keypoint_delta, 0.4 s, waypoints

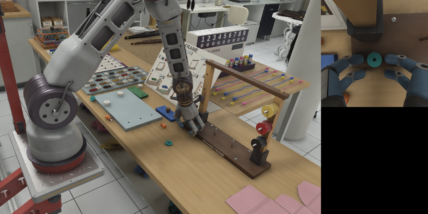R 177 635 913, 26 95 19, 59 0 -81, 40, tips 19 -28 130, 18 28 130, -18 28 130, -18 -28 131. Base. Camera 648, 4 51 86, 100 -8 0

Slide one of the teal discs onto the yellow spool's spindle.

R500501500514500480485500520t500513500i500487501m500487500r500513500 B500500500
